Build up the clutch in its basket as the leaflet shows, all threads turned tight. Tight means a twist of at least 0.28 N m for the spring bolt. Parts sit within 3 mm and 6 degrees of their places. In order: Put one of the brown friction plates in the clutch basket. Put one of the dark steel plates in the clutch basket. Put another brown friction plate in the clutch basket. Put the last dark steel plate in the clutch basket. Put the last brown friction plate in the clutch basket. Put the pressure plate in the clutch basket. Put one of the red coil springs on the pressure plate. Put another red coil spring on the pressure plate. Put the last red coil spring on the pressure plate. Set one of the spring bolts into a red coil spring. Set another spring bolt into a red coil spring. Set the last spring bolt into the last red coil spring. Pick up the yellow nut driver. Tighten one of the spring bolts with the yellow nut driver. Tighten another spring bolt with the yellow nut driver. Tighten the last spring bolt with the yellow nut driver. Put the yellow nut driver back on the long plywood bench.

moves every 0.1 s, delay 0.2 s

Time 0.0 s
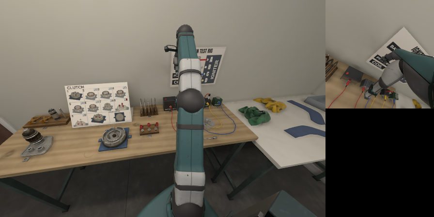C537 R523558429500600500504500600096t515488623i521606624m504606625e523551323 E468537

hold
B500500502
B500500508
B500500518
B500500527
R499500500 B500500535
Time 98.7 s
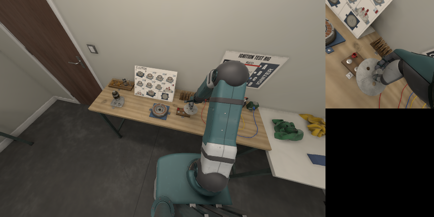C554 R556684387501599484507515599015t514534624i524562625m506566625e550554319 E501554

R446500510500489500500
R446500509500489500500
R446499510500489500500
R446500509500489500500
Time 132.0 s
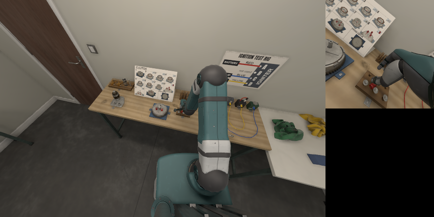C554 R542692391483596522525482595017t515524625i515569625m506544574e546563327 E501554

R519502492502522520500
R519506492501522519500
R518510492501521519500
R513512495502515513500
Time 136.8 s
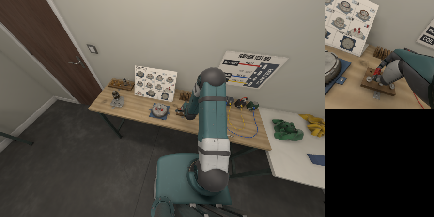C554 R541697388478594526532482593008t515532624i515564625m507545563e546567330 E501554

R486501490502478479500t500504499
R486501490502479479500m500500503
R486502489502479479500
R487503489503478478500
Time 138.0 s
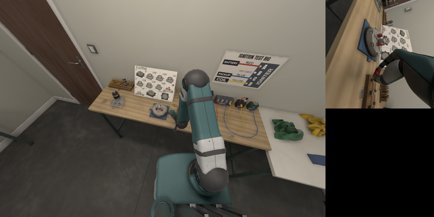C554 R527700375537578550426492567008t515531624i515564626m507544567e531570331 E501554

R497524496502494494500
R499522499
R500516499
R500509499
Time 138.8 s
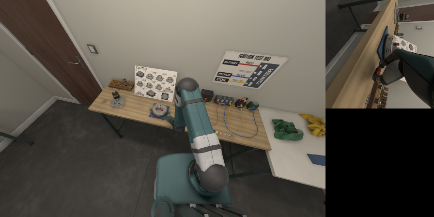C554 R526711373540571558418500557008t515531624i515564626m507544567e528583336 E501554

hold
R500500500
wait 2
R500502500
R500505500
R500506500
R500505500
hold
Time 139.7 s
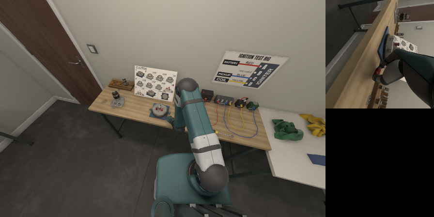C554 R526713373540571558418500557008t515531624i515564626m507544567e528585337 E501554

hold
hold
Rt500501500i500498500
Rt500499500i500499500
Rt500498500i500502500
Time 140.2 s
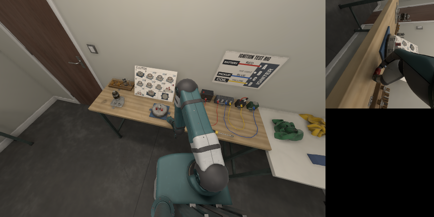C554 R526714373540571558418500557008t515531624i515564626m507544567e528586337 E501554

Rt500496500i500504500
Rt500491500i500509500m500500502
Ri500507500m500499503
Rm500499504
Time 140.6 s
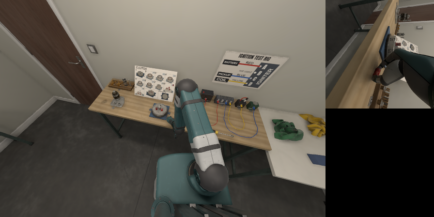C554 R526714373540571558418500557013t515528625i515568626m507544568e528586337 E501554

Ri500500499m500500504
hold
Rm499500502
hold
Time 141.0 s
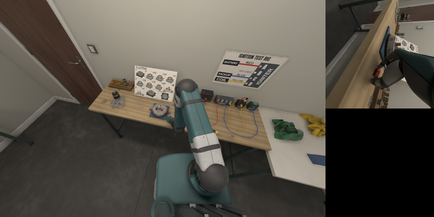C554 R526714373540571558418500557022t515521625i515573625m507544572e528586337 E501554

Rm500500501
R500497499
R498490496500499499500
R497482494
R496477493500499500500
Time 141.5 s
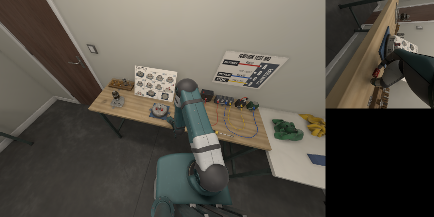C554 R525712372540571558418500557022t515521625i515573625m506544574e528584336 E501554

R497475494499501503500
R498474495498505508500
R501479498496511514500
R504489500495517520500
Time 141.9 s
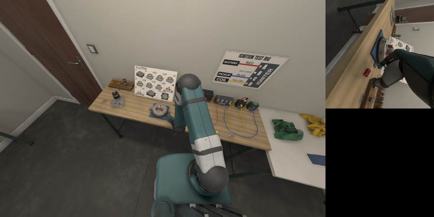C554 R524701369538574556419496559022t515521625i515573625m506544574e528573331 E501554

R507496502494520523500
R508499502494521523500
R507499502495521523500
R508499501495521523500
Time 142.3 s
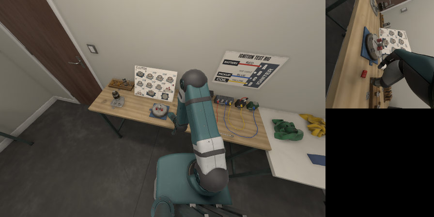C554 R525699369525588540442480579022t515521625i515573625m506544574e531568329 E501554

R508500501495521523500
R508500500496521524500
R508500500496522524500
R508500500496521523500
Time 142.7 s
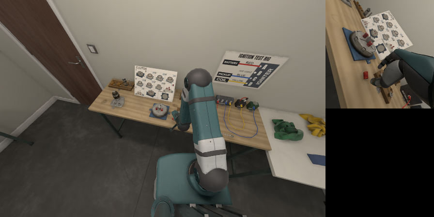C554 R528699369503596529479472594022t515521625i515573625m506544574e535568330 E501554

R509500500497521523500
R509501500497522523500
R509501500497522524500
R508501499497521523500
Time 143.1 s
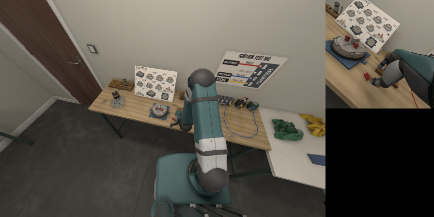C554 R530699369478594527519477595022t515521625i515573625m506544574e539569331 E501554

R508502499498521523500
R508504499498521524500
R507508499498517519500
R504512499499509510500
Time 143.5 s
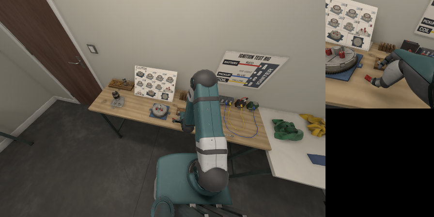C554 R532700369456583534554494584022t515521625i515573625m506544574e542572333 E501554

R502511500500504504500
R501507500
hold
hold
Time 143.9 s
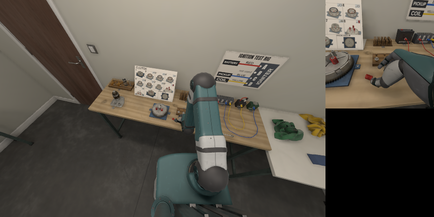C554 R533704368451579538562500579022t515521625i515573625m506544574e543577335 E501554

hold
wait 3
R498506501502501502500t500504500i500497501
R496513502503502504500
R494516504504502505500t500502500i500499500
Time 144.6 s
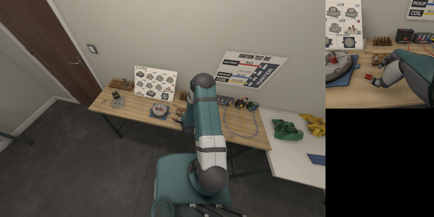C554 R533705369451578539562500578021t515522625i515572625m506544574e543578336 E501554

R493516505504502505500t500506499i500494499m500500499
R493513505503501504500t500501500i500498500m500500501
R493510505m500500501
R494508504500499500500t500498500i500501500
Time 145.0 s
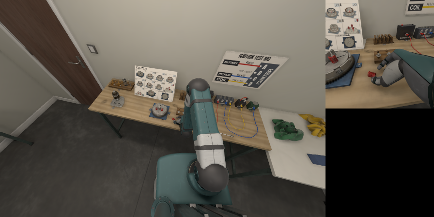C554 R530711371447572544564500577014t515527624i515568625m507544574e541588340 E501554

R495507504500499500500
R497504502500499500500
R499501501
hold
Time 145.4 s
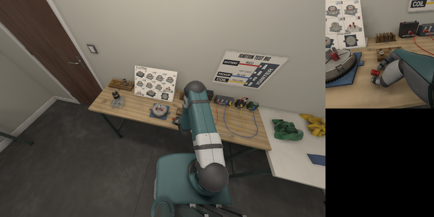C554 R528714372446572544563500578016t515525624i515569625m507544575e539591340 E501554

hold
Rt500504500i500495500
hold
Rt500504500i500495500
Rt499504500i500495500
Ri500495500
